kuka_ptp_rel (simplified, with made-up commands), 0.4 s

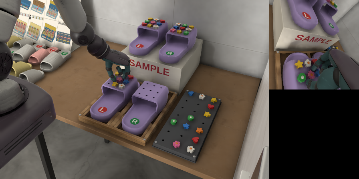R joints -10 42 -12 122 54 -22 -13, 494 -69 87, 2 -2 -100, 76 -65 3, 13, tips 15 27 125, 16 67 125, 6 44 73, -10 40 66, -21 39 59. Torso joints 748. Base. Camera -232 -516 656, 71 37 -59, 46 -89 0

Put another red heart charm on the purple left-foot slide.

PTP_REL {A1 2.93, A2 -4.18, A3 -1.92, A4 1.69, A5 -2.46, A6 2.65, A7 -1.80}
GRIP(15.4)
SET_index({index_x 0.1, index_y 2.5, index_z 0.0})
SET_middle({middle_x 0.0, middle_y -0.2, middle_z 1.6})
